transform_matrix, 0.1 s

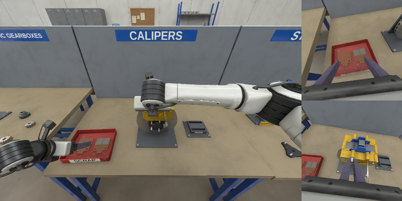R 570 -24 1024, 64 -2 -77, -4 -100 0, 12. L 496 349 884, 64 -3 -77, -4 -100 0, 98. Base. Camera 159 -3 1372, 82 -3 -57, -3 -100 0
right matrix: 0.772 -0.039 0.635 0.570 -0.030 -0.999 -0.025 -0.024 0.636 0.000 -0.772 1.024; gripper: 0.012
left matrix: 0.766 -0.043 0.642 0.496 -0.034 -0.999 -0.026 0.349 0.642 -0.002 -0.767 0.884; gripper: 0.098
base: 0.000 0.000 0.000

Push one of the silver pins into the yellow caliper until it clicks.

right matrix: 0.765 -0.040 0.643 0.569 -0.030 -0.999 -0.026 -0.024 0.644 0.000 -0.765 1.025; gripper: 0.039
left matrix: 0.765 -0.043 0.642 0.496 -0.034 -0.999 -0.026 0.349 0.643 -0.002 -0.766 0.885
